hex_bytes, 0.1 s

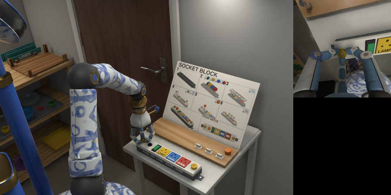R -101 879 1087, 0 100 0, 13 0 -99, 20, tips 0 -18 146, 16 9 146, -16 10 147. Base. Camera 934, -5 52 85, 100 10 0

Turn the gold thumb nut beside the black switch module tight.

8008008008027FD839D768007F480180D8078027EF804802800800800
